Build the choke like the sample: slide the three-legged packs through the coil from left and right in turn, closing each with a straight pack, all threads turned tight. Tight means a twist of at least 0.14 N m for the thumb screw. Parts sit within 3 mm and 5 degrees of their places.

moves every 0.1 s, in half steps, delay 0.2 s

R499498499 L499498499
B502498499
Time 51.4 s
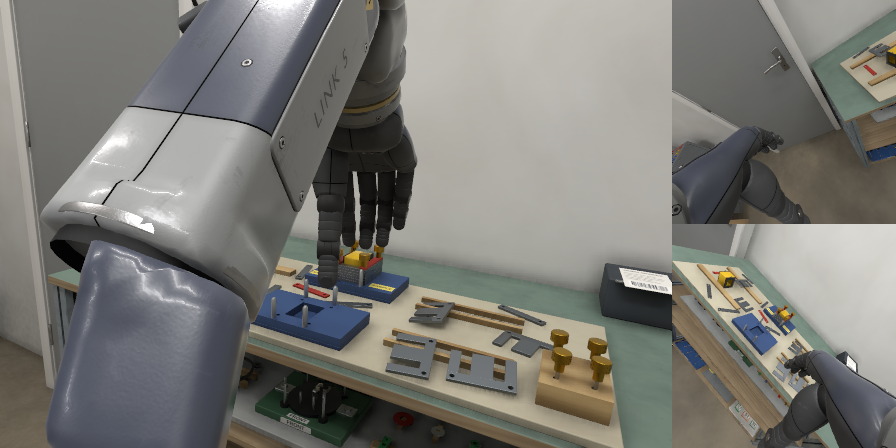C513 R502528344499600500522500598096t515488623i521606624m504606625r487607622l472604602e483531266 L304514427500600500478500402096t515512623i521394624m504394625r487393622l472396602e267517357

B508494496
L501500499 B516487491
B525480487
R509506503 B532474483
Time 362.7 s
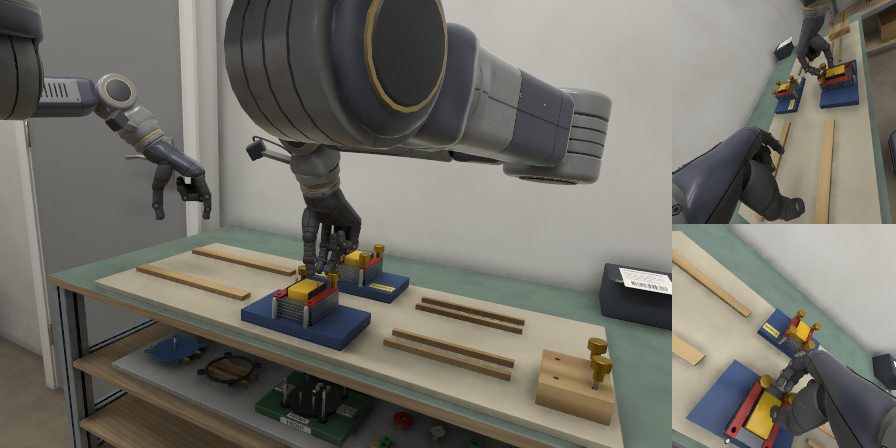C513 R494557417490598482546521586026t515526625i523567626m506567625r490540566l479539560e556501365 L427546455500600500402500479046t515495625i515412626m507457574r490460566l478461560e341498404

R563504474m498490498
R553504488m498486497
R525504509i498491499m499496499
R494500531m500501500e486492525
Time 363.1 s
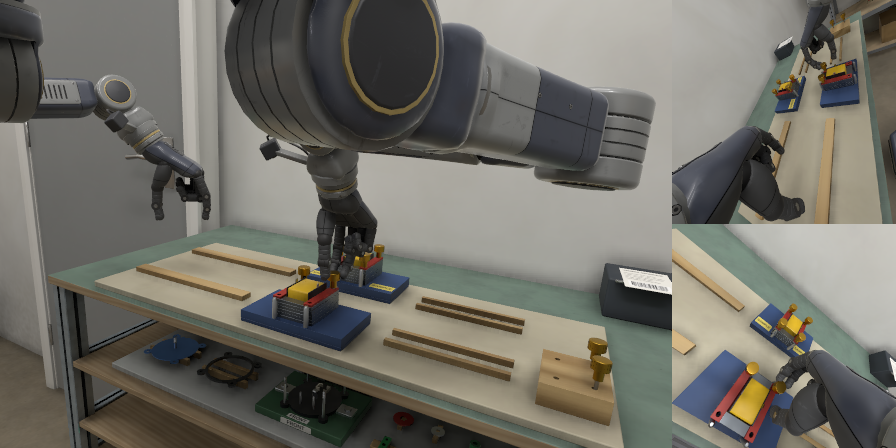C513 R501557413490598483546520587031t515526625i526575627m507570626r490540566l479539560e562502356 L427546456500600499402500479046t515495625i515412626m507457574r490460566l478461560e341498404

R467500536i500499500
R452500530i500501500
R454498511
R463498490
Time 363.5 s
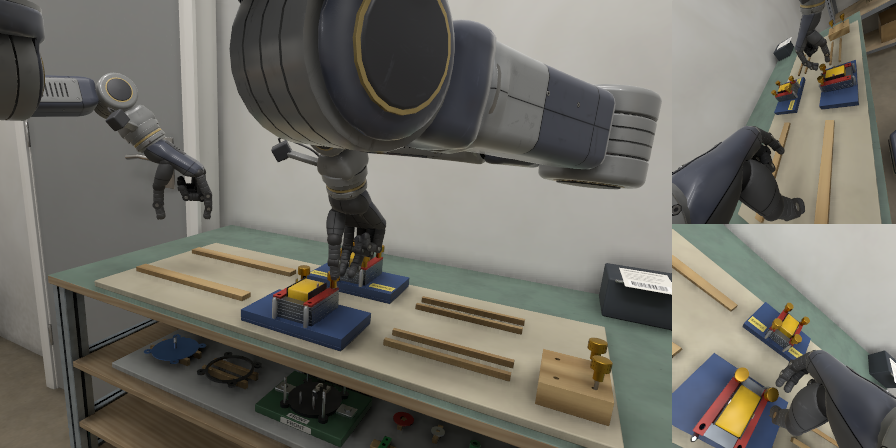C513 R502557417490598481546521586026t515526625i524566626m506567625r490540566l479539560e560501359 L428545455500600500402500479046t515495625i515412626m507457574r490460566l478461560e341498404

R485498472
R507498462e514496484
R531500464e529494464
R552504466e536496452
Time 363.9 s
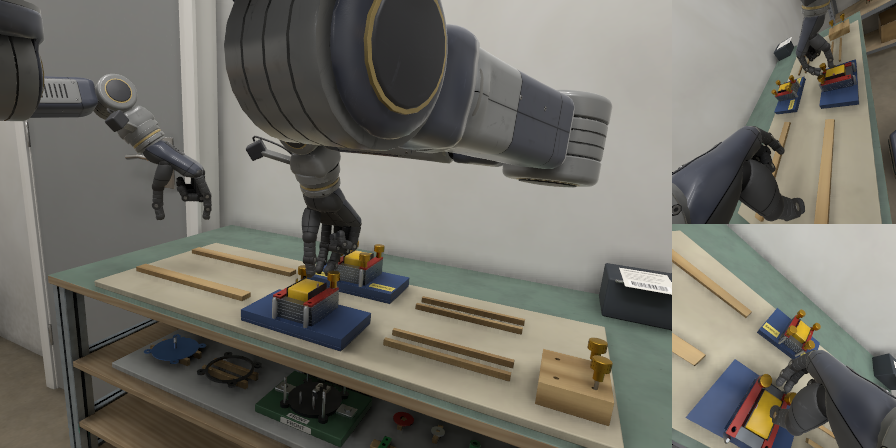C513 R494557416490598482546521586027t515526625i524567626m506567625r490540566l479539560e556502364 L427546455500600500402500479046t515495625i515412626m507457574r490460566l478461560e341498404

R563506474m496491499
R553504488m497486498
R525502509i497491499m499495499
R495500530i499496499m500501500
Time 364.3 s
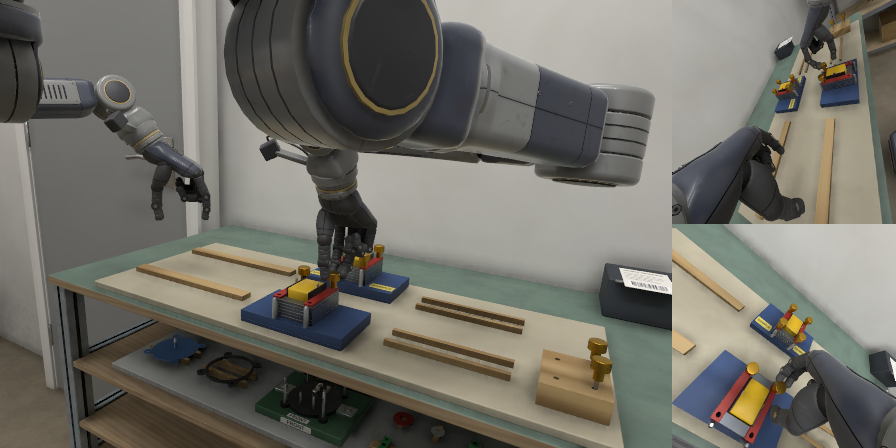C513 R501557413490598483546520587032t515526625i526575627m507570626r490540566l479539560e562501356 L427546456500600499402500479046t515495625i515412626m507457574r490460566l478461560e341498404

R468500537i500499500
R452498530
R453498509e470496541
R463498490
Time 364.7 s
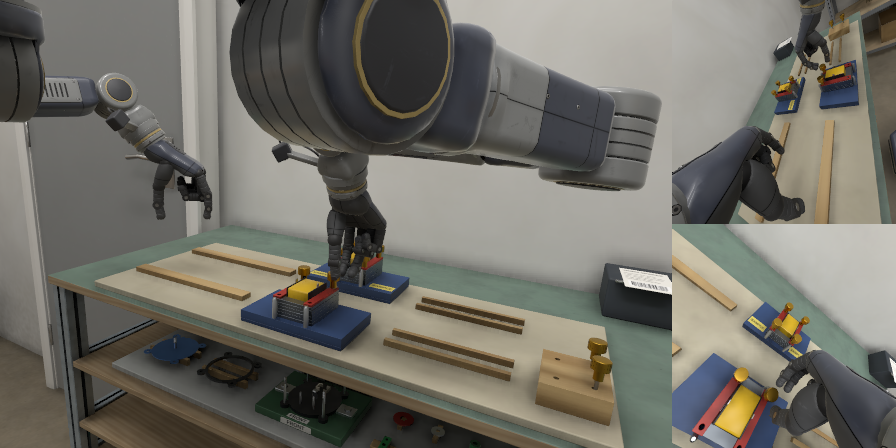C513 R502557417490598481546521586026t515526625i523566625m506567625r490540566l479539560e560501359 L428545455500600500402500479046t515495625i515412626m507457574r490460566l478461560e341499404

R486498473
R507500462
R530500462
R551504464
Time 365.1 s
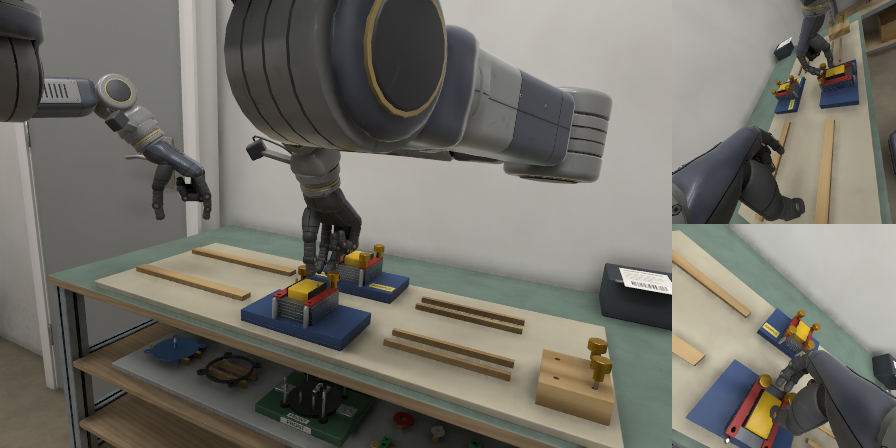C513 R494557417490598482546521586026t515526625i524567626m506567625r490540566l479539560e556501364 L427546455500600500402500479046t515495625i515412626m507457574r490460566l478461560e341498404

R561506475m496489498e533498451
R553506485m498486497e523492466
R532504492m499495499
Ri499497499m500501500
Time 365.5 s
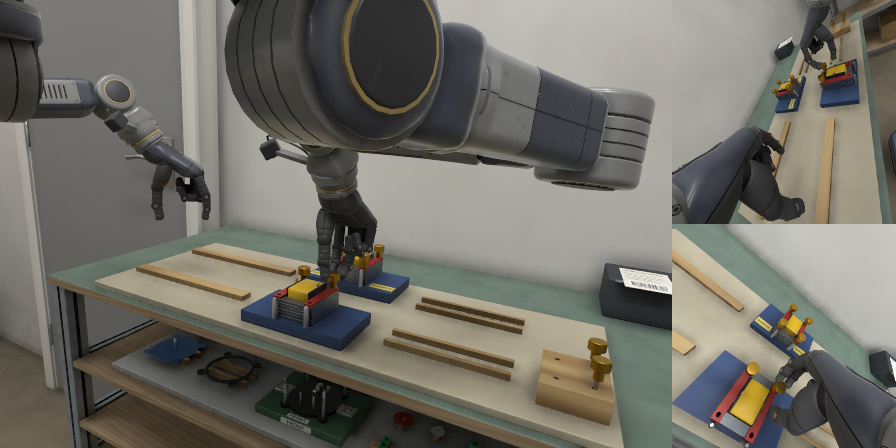C513 R501557413490598483546520587031t515526625i526575627m506570626r490540566l479539560e562501356 L427546456500600499402500479046t515495625i515412626m507457574r490460566l478461560e341498404

hold
hold
Ri500501500
hold
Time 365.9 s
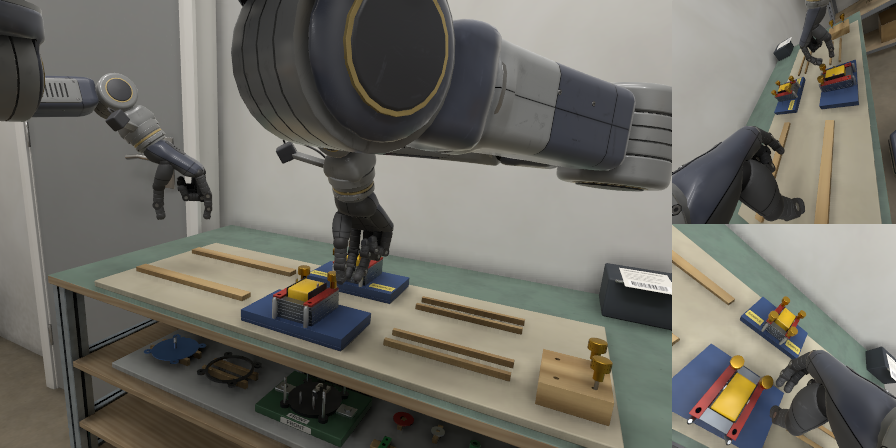C513 R505557412490598482546521586026t515526625i523567625m506566625r490540566l479539560e564501353 L428545455500600500402500479046t515495625i515412626m507457574r490460566l478461560e341498404

R498500505
R493500522
R478498532
R460498532
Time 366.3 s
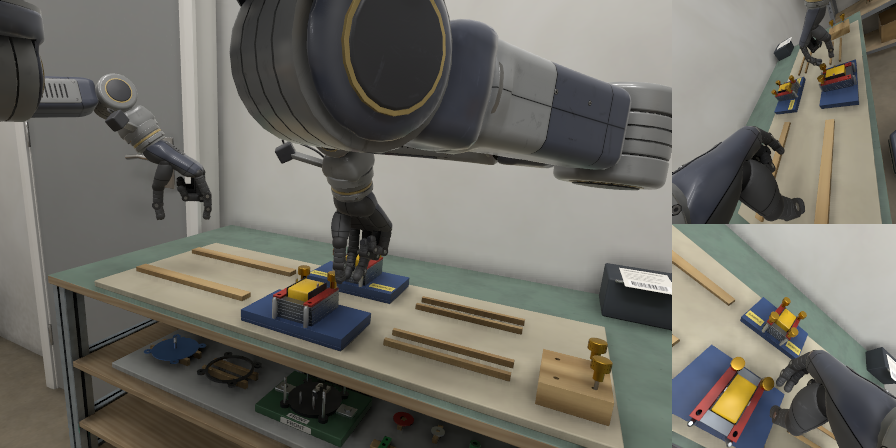C513 R505557412490598482546521586026t515526625i523567625m506567625r490540566l479539560e563501354 L427546455500600500402500479046t515495625i515412626m507457574r490460566l478461560e341498404

R451500519
R454500499
R474498480e488494515
R496498466
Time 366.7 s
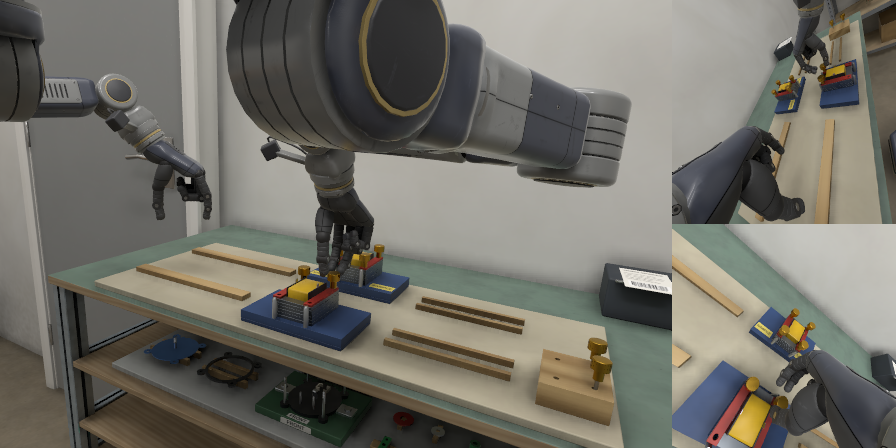C513 R497557419490598481546521586026t515526625i523567625m506567625r490540566l479539560e557502363 L427546455500600500402500479046t515495625i515412626m507457574r490460566l478461560e341498404

R521500462
R544502463m500498500
R560504468m498494499
R557506479m497487498
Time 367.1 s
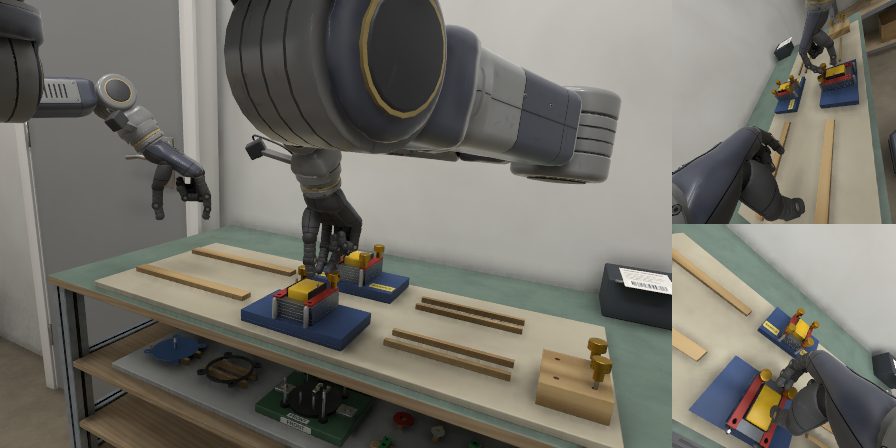C513 R494557415489598483545520587029t515526625i523567625m509572626r490540566l479539560e558501363 L427546455500600500402500479046t515495625i515412626m507457574r490460566l478461560e341499404

R539504497i498493499m498491498
R509500522i499493499m499499500e491492514
R478500536i500498500
R458500536m501502500
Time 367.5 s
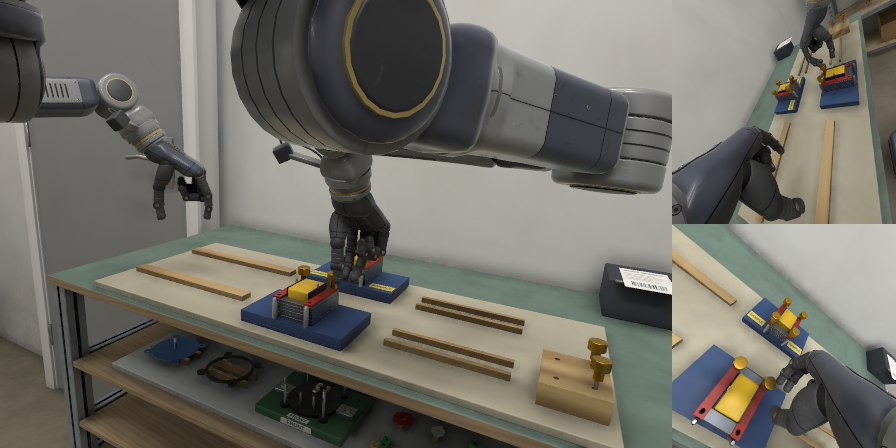C513 R505557412490598482546521586026t515526625i524568625m506566625r490540566l479539560e563502354 L428545455500600500402500479046t515495625i515412626m507457574r490460566l478461560e341498404

R452498521i500501500
R457498500
R474498480
R496498466e509500491
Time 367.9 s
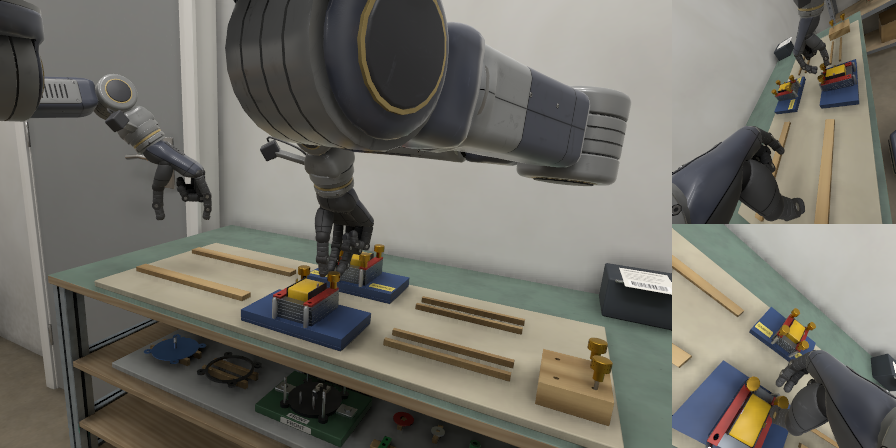C513 R497557419490598481546521586026t515526625i524567625m506567625r490540566l479539560e557501363 L427546455500600500402500479046t515495625i515412626m507457574r490460566l478461560e341498404

R519500463e524498472
R541502462e535498454
R560504468m497495499e535496450
R561506479m495487498e526496459
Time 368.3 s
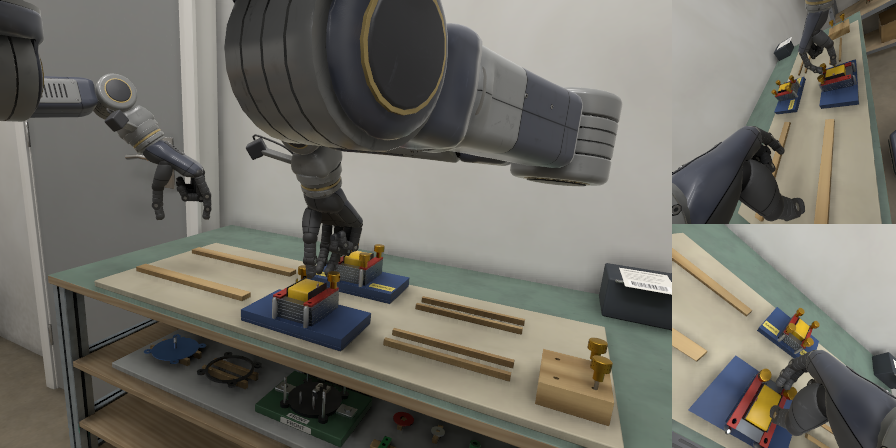C513 R494557415489598483545520587029t515526625i524567625m509572626r490540566l479539560e558501362 L427546455500600500402500479046t515495625i515412626m507457574r490460566l478461560e341498404

R542506498m498489498
R509500522i498493499m500498500
R480498535i500498500m501502500
R458500536
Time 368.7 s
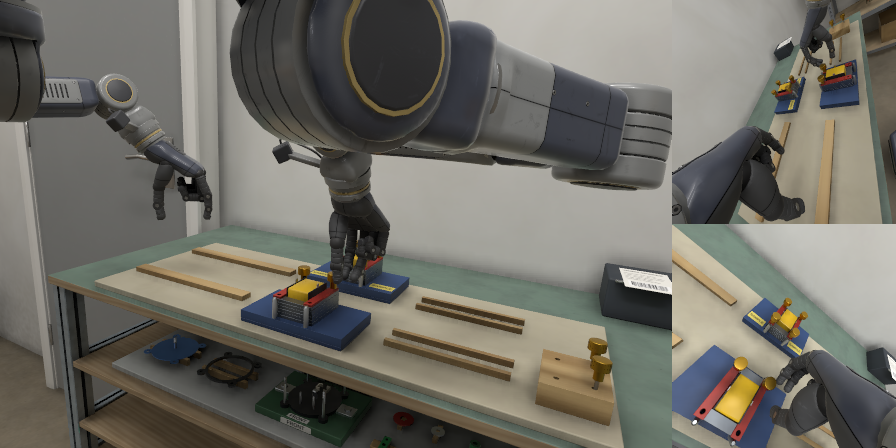C513 R505557412490598482546521586026t515526625i524568625m506566625r490540566l479539560e563501354 L428545455500600500402500479046t515495625i515412626m507457574r490460566l478461560e341498404

R450500522i500501500
R455498501e475498534
R474498480e488494515
R497498463
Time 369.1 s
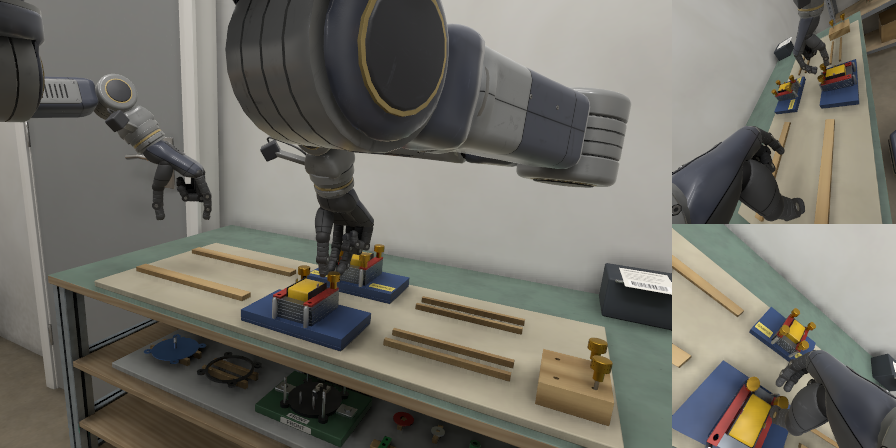C513 R497557419490598481546521586026t515526625i524567625m507567625r490540566l479539560e557502363 L427546455500600500402500479046t515495625i515412626m507457574r490460566l478461560e341498404

R521498462
R542500464m499498500
R558504469m497494499
R556506482m496486498
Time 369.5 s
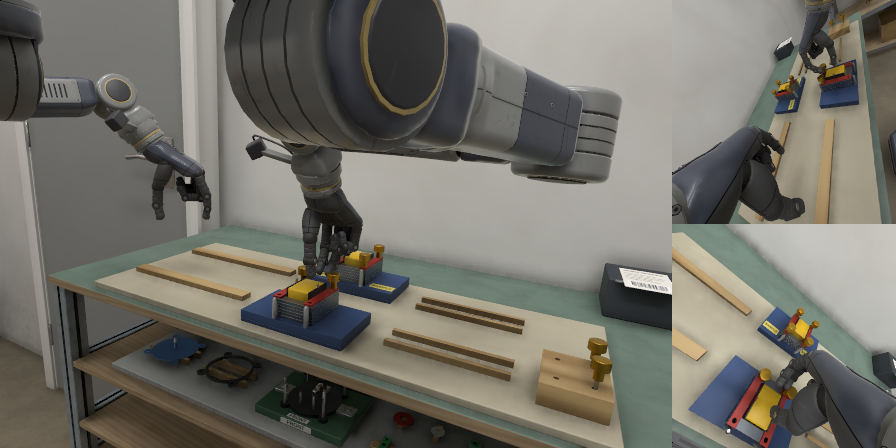C513 R494557415489598483545520587029t515526625i523567625m509573626r490540566l479539560e558501362 L427546455500600500402500479046t515495625i515412626m507457574r490460566l478461560e341498404

R540506499m498490498e511494483
R509500522i499493500m500499500
R480498535i500498500
R458498536m501503500
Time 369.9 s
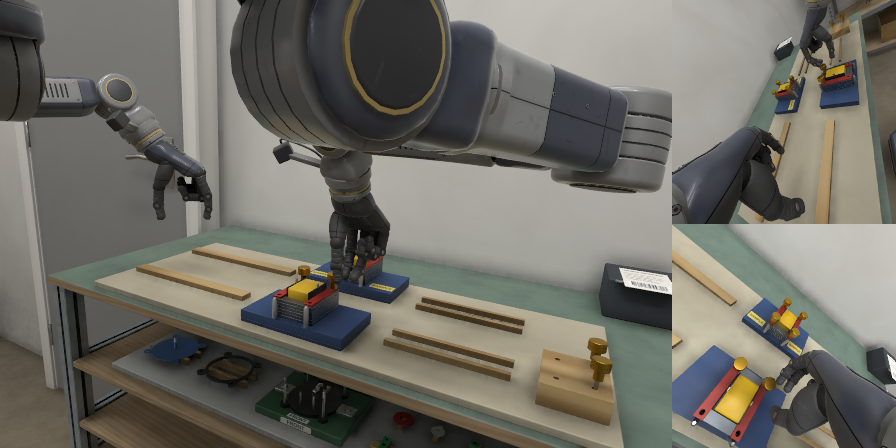C513 R505557412490598482546521586026t515526625i524568625m506565625r490540566l479539560e563501354 L428545455500600500402500479046t515495625i515412626m507457574r490460566l478461560e341498404

R449500520i500501500
R456500498
R474498480e490494515
R496498466e509496491
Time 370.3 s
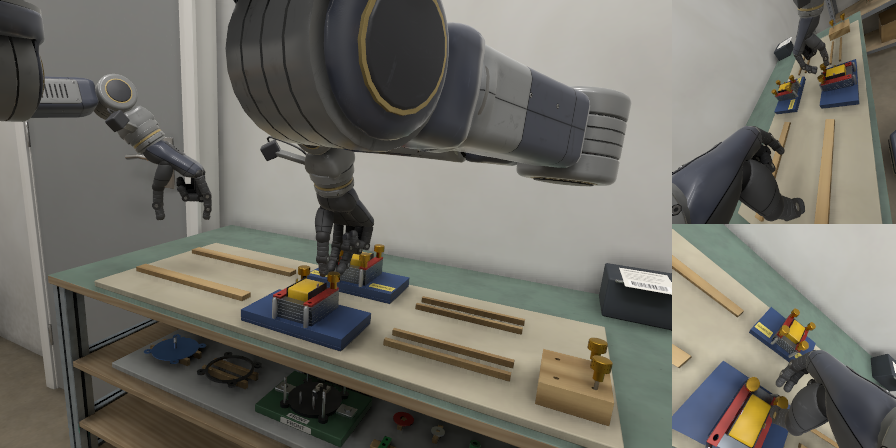C513 R497557419490598481546521586026t515526625i524566625m506567625r490540566l479539560e557501363 L427546455500600500402500479046t515495625i515412626m507457574r490460566l478461560e341498404

R519498463e522500473
R542500464e533502455
R558504469m498494499e536500449
R558506481m496487498e526496459
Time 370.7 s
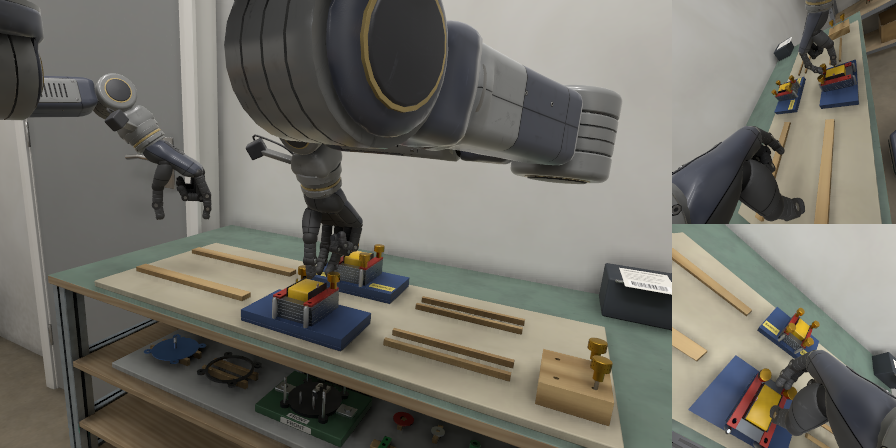C513 R494557415489598483545520587029t515526625i524567626m509573626r490540566l479539560e558501362 L427546455500600500402500479046t515495625i515412626m507457574r490460566l478461560e341498404

R542504498m498489498
R509500522i498493499m499498500
R480498535i500498499m500501500
R458500536i500500499
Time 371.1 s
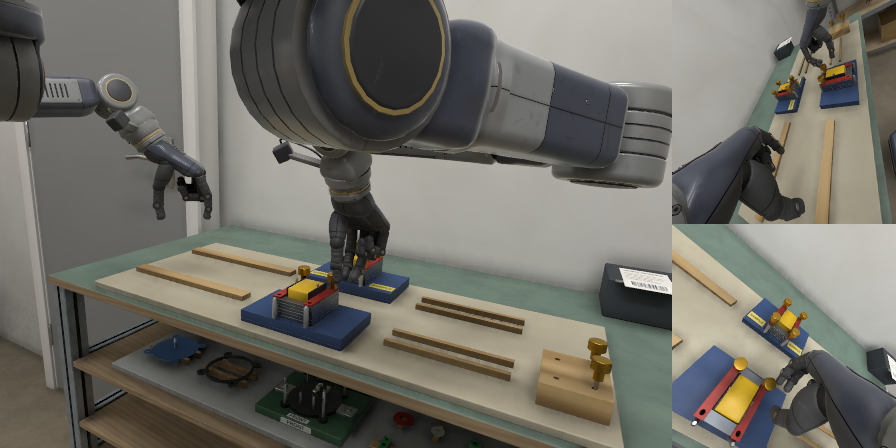C513 R505557412490598482546521586026t515526625i524568626m506566625r490540566l479539560e563500354 L428545455500600500402500479046t515495625i515412626m507457574r490460566l478461560e341498404

R450500522i500501500m501502500
R456498498
R474498480e490494515
R496498466e509498491
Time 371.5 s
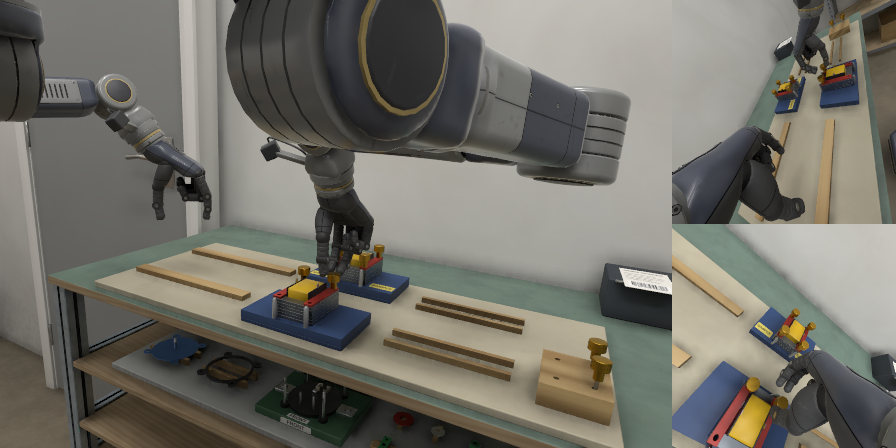C513 R497557419490598481546521586026t515526625i523567625m506567625r490540566l479539560e557501363 L427546455500600500402500479046t515495625i515412626m507457574r490460566l478461560e341498404

R519498463e522500473
R542500464e533500455
R559504471m498494499e536498449
R562506481m496488498
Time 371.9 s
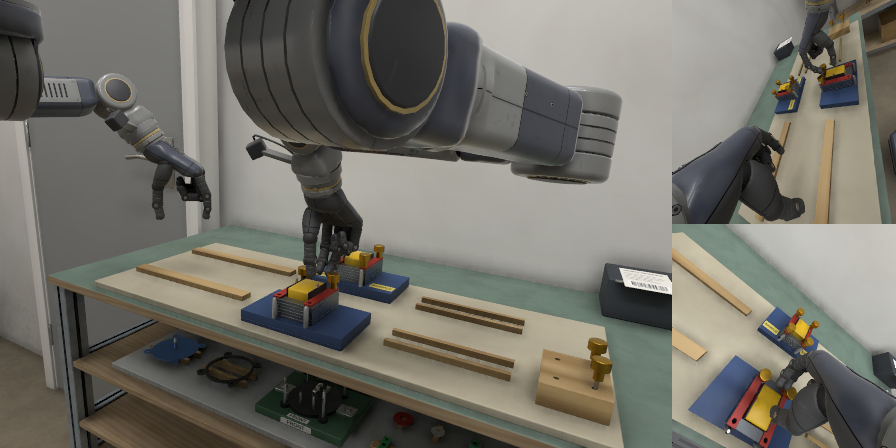C513 R494557415489598483545520587029t515526625i523567625m509572626r490540566l479539560e558501363 L427546455500600500402500479046t515495625i515412626m507457574r490460566l478461560e341498404

R550506496i498499500m497486497
R520506517i497494499m498495499
R496500527m499501500
R491498516
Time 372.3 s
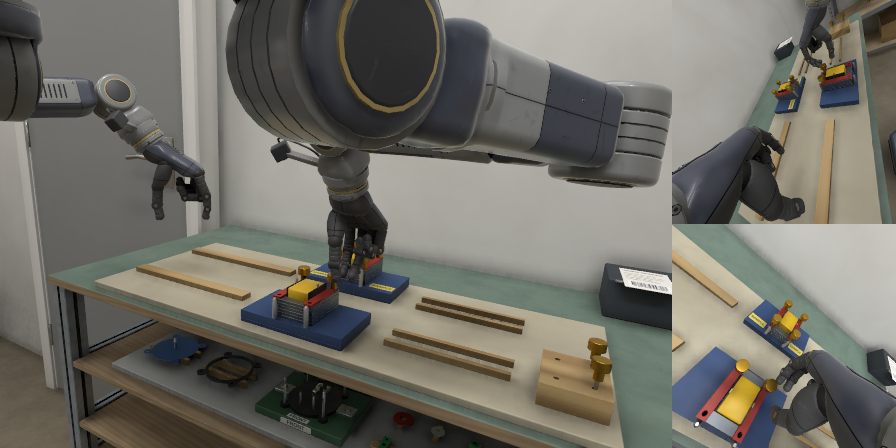C513 R505557412490598482546521586027t515526625i524569626m507566625r490540566l479539560e563501354 L428546455500600500402500479046t515495625i515412626m507457574r490460566l478461560e341498404

Rm501502500
Rm501501500
Ri501500500
hold
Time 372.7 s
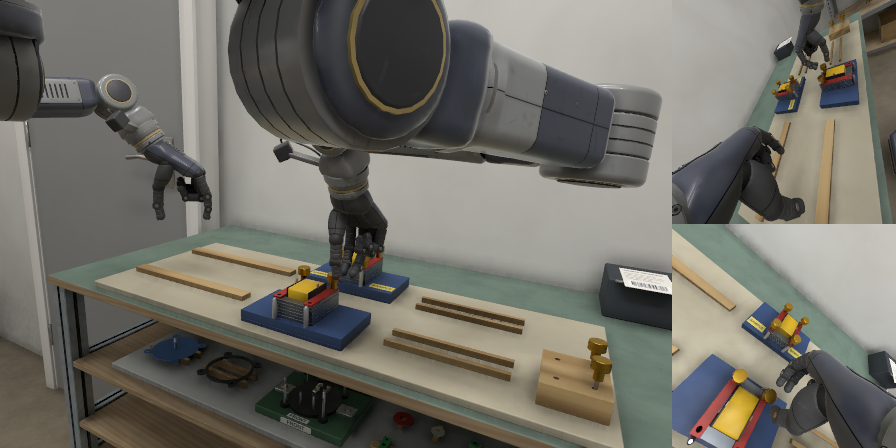C513 R504557416490598481546521586026t515526625i523567625m506567625r490540566l479539560e562501357 L427546455500600500402500479046t515495625i515412626m507457574r490460566l478461560e341498404

R497500499
R476500510
R456498519e471500543
R451498510e471498540
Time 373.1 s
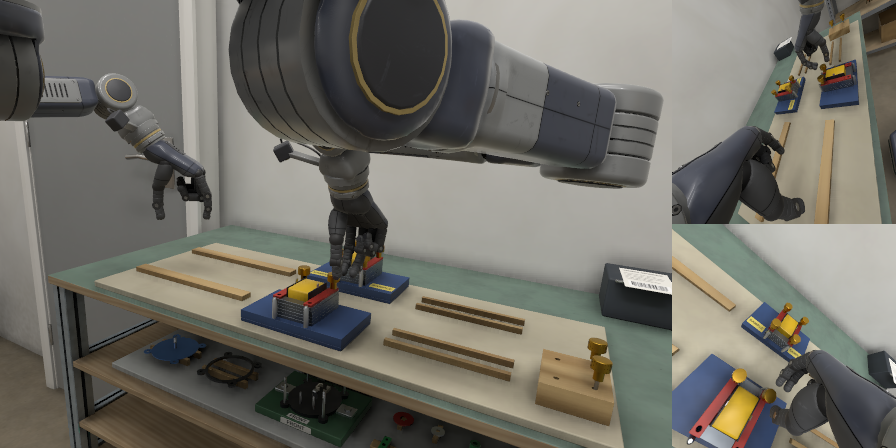C513 R504557416490598482546521586026t515526625i524567625m507567625r490540566l479539560e561501357 L427546455500600500402500479046t515495625i515412626m507457574r490460566l478461560e341498404

R460500494e480498526
R484500474
R509498461
R531498461
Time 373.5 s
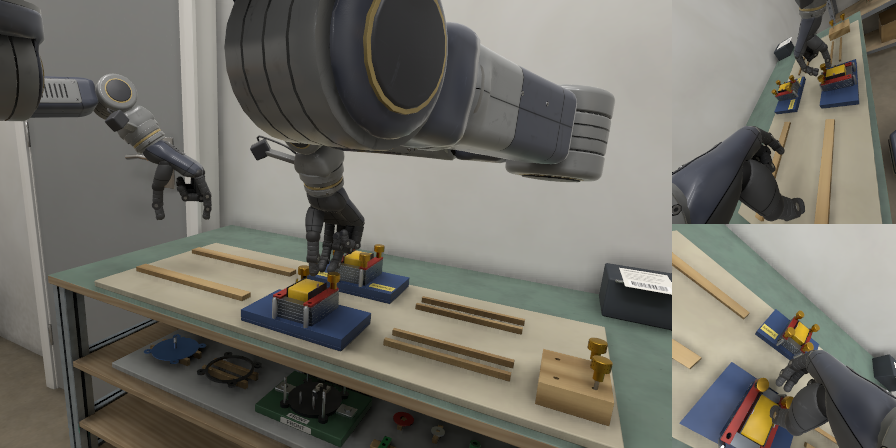C513 R494557419490598481546521586026t515526625i524567625m507567625r490540566l479539560e556501365 L427546455500600500402500479046t515495625i515412626m507457574r490460566l478461560e341498404

R551502464
R567506476m495493499
R558506490m494485497e520492469
R530506509m498487497
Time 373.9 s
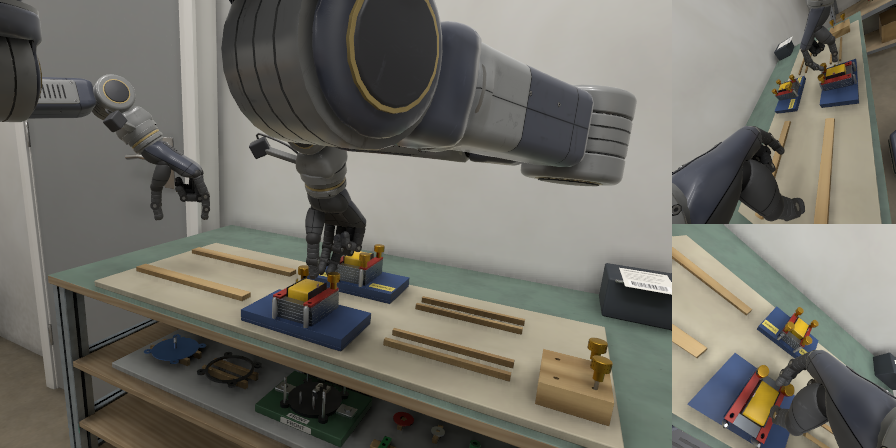C513 R497557413490598483545520587032t515526625i524567625m512579627r490540566l479539560e560501359 L426546456501600499402500479046t515495625i515412626m507457574r490460566l478461560e341498404

R486510525i497499500m500497499
R476502527m501502501
R486498512
hold
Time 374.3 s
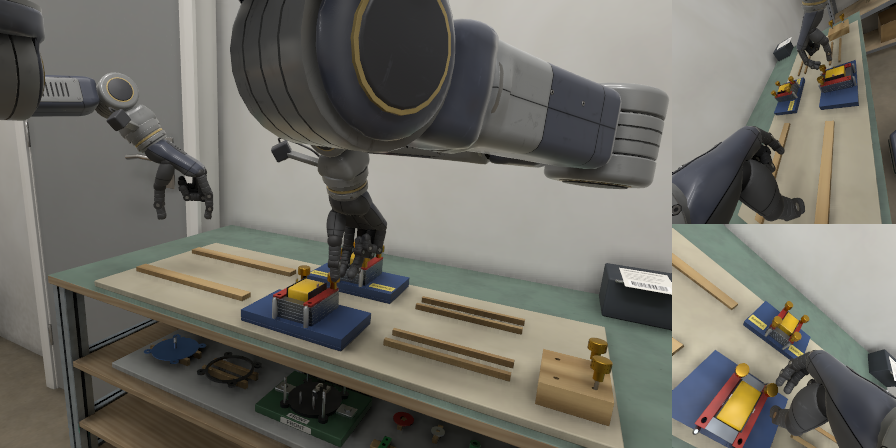C513 R502557415489598482546521586025t515526625i524567625m506564624r490540566l479539560e561501358 L428545455500600500402500479046t515495625i515412626m507457574r490460566l478461560e342498404

Rm500501500
hold
R503500496
hold
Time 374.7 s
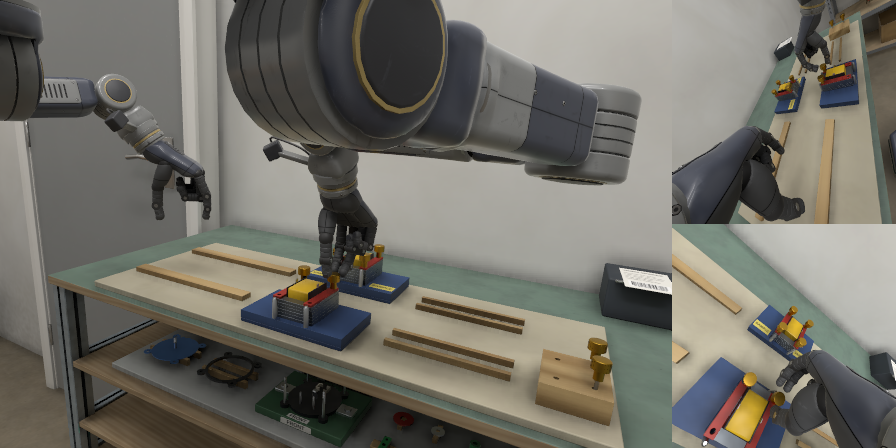C513 R500557417490598481546521586026t515526625i523567625m507567626r490540566l479539560e559501360 L427546455500600500402500479046t515495625i515412626m507457574r490460566l478461560e341498404

R499496498
R501492497
R501488497
R501484497
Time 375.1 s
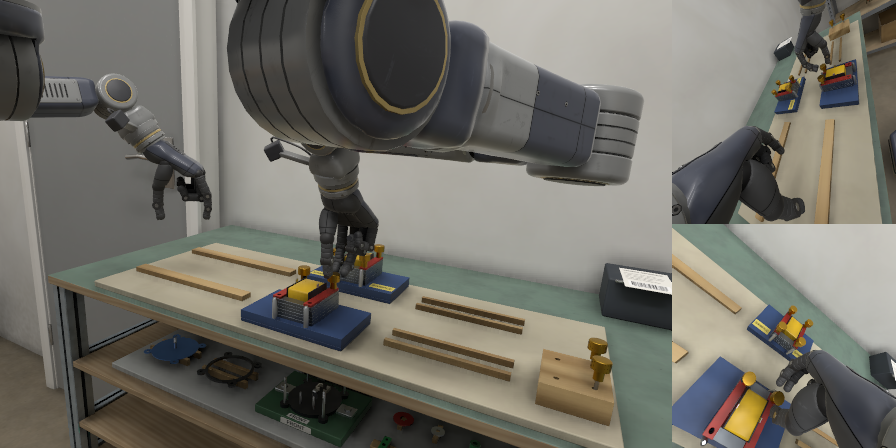C513 R500557417490598482546521586026t515526625i523567625m506567625r490540566l479539560e559501360 L427546455500600500402500479046t515495625i515412626m507457574r490460566l478461560e341498404

R501482497
R511480490501492502500t500498500i500502500m500502500
R528480476504476503500e536490447
R548482463507460505500e551496408
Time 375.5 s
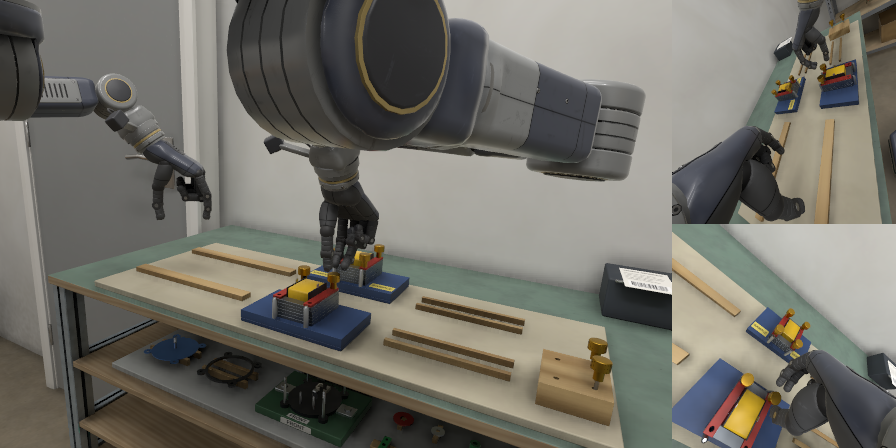C513 R500554417490598482546521586026t515526625i523567625m506567625r490540566l479539560e560499360 L427546455500600500402500479046t515495625i515412626m507457574r490460566l478461560e341498404

R562484451508448507500e555504374
R570486445509442509500e545510354
R572488444510438506500
R571490447510438506500
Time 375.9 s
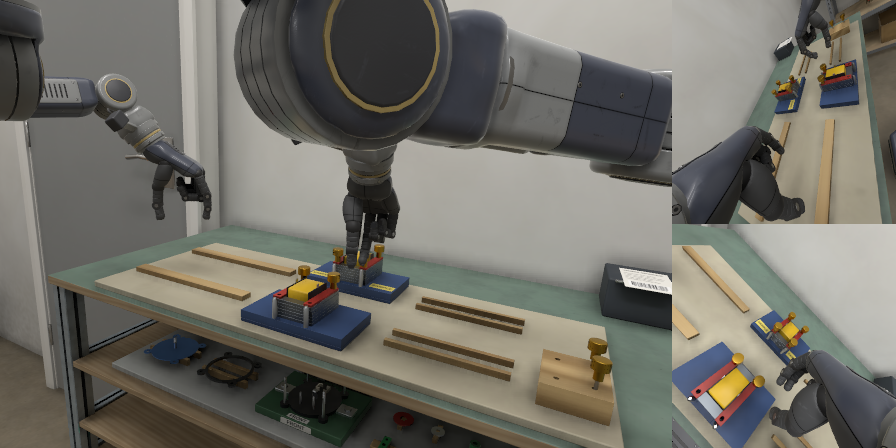C513 R510550410491598483520518596030t515524625i523569625m506569625r490540566l479539560e569499341 L427546455500600500402500479046t515495625i515412626m507457574r490460566l478461560e341498404

R571494447509438504500
R573496446509438504500
R571496447509438504500
R571496447508436503500
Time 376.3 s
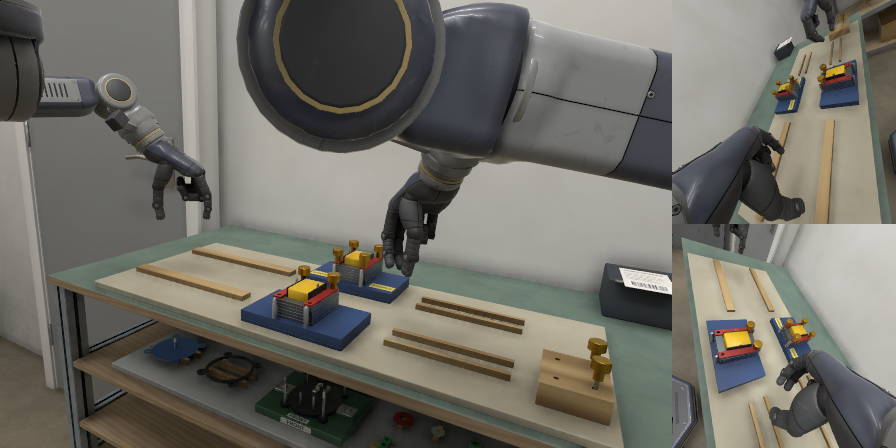C513 R526548398493599487473510596030t515524625i523569625m506569625r490540566l479539560e572503311 L427545455500600500402500479046t515495625i515412626m507457574r490460566l478461560e341498404

R570498445508436503500
R570498445506436503500e496504488
R571500447505436502500e503492501
R571500447506436499500e506488511
